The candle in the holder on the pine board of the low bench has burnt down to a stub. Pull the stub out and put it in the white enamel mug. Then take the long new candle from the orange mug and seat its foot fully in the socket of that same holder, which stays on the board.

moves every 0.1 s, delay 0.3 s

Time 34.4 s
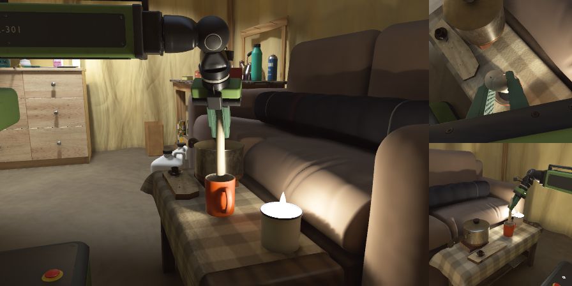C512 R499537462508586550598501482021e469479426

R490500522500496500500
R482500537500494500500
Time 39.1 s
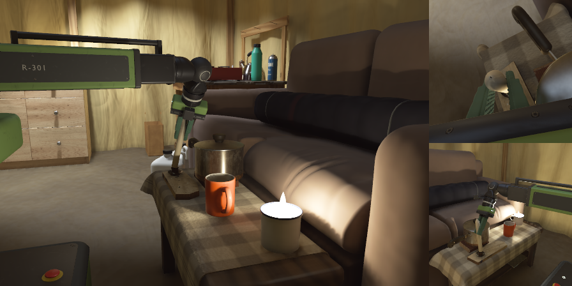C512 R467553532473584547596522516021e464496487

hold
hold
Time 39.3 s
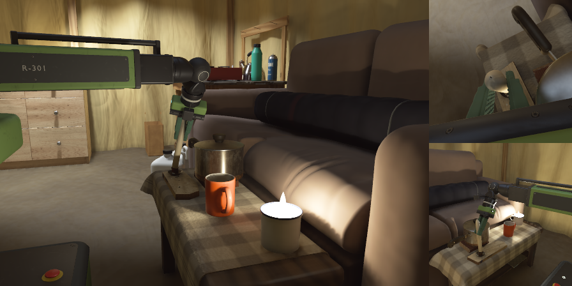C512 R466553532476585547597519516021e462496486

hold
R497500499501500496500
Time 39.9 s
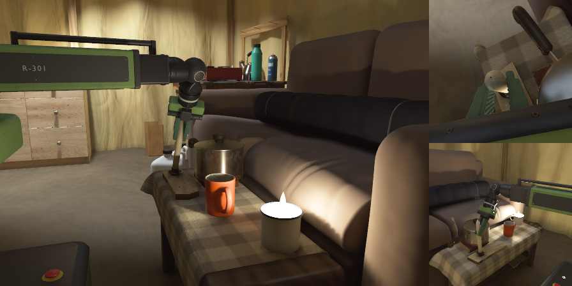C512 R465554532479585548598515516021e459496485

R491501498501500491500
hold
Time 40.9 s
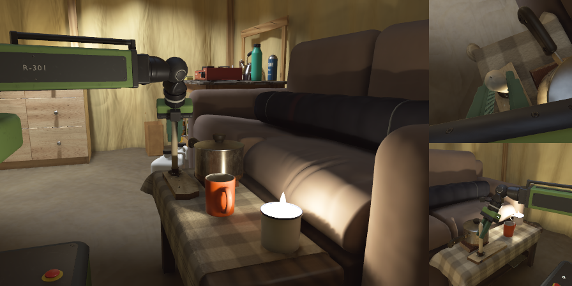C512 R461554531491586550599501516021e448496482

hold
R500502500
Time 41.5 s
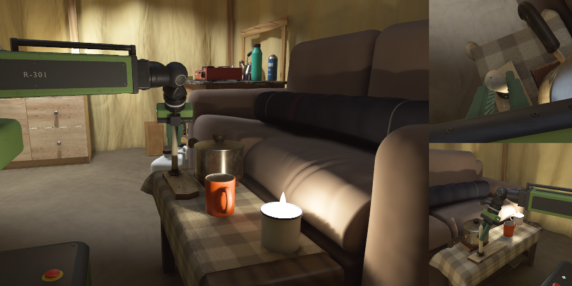C512 R461557531491586550599501516021e448500482

R500500501
hold
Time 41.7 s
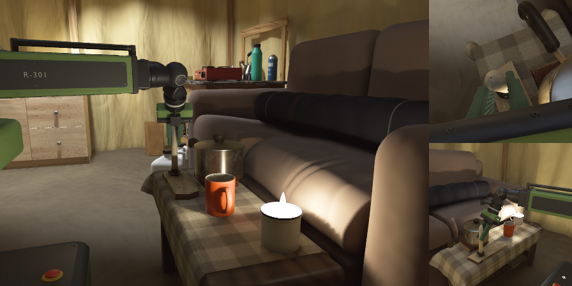C512 R461558531491586550599501516032e448500482

hold
hold
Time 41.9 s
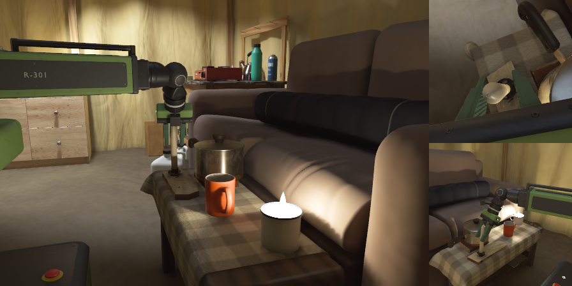C512 R461558531492586550599500516052e447500482

R500500497500499500513
R501500490500497500500
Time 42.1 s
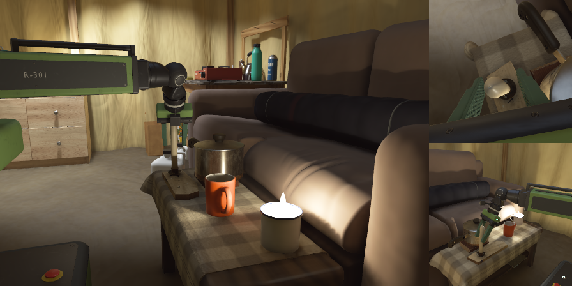C512 R461558531492586550599500516053e447500482

R502501481499495500500
R504502469498492500500
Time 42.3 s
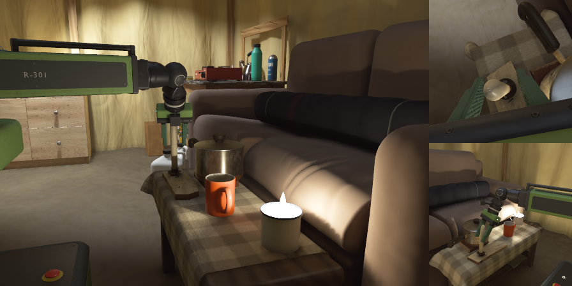C512 R461558531492586550599500516053e447500482

R505503459497489500500
R507504450497487499500
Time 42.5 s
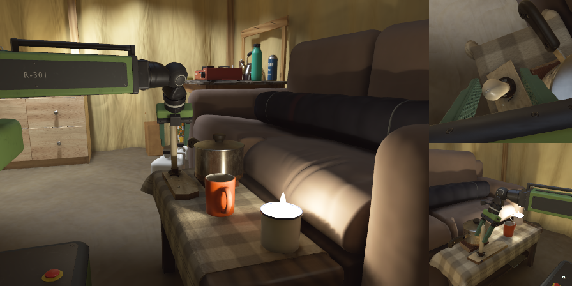C512 R462558529491586550598500518066e448500481

R509504447497486499500
R509503451497487499500
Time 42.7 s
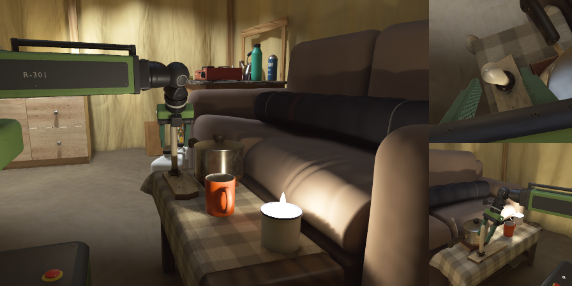C512 R463558521488587548597500525066e450500477

R508503461498490499500
R505502475
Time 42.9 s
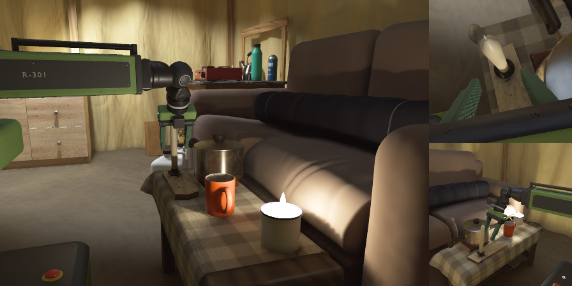C512 R464559513485588545595500532066e452500471

hold
R501501495499499500500
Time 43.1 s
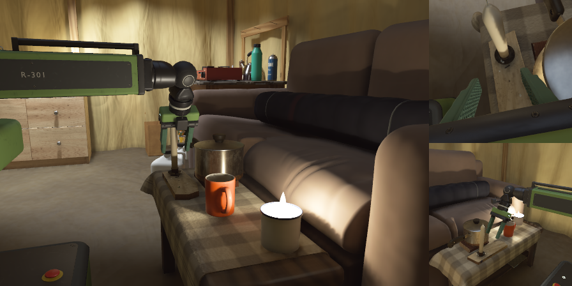C512 R465559507483588544593500537066e454500467

hold
hold
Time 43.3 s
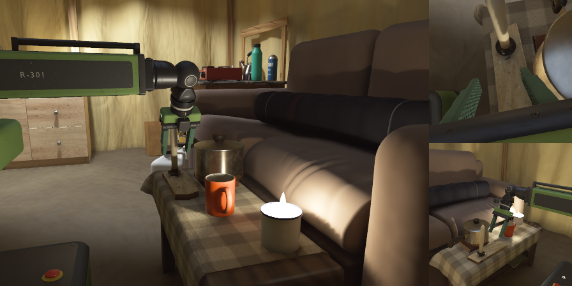C512 R465559505482588543592500538066e455500465

hold
hold
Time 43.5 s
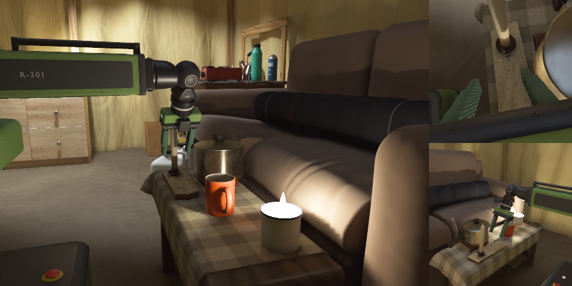C512 R465559505482589543592500539066e455500465

hold
hold
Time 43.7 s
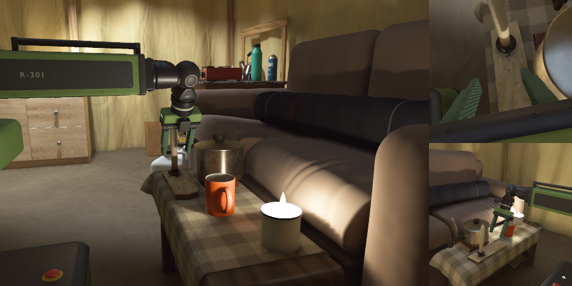C512 R465559505482589543592500539066e455500465

hold
hold
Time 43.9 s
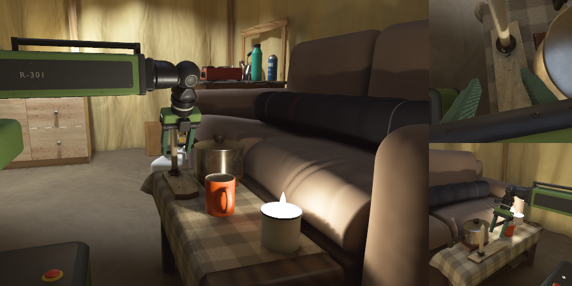C512 R465559505482589543592500539066e455500465

hold
hold
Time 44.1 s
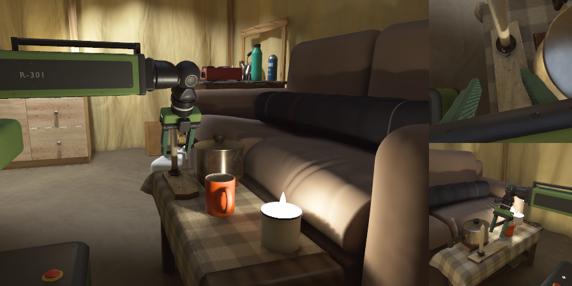C512 R465559505482589543592500539066e455500465

hold
hold
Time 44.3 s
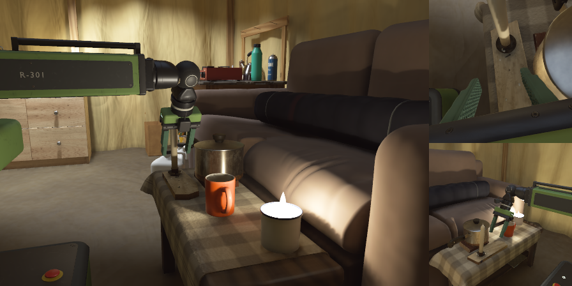C512 R465559505482589543592500539066e455500465

done
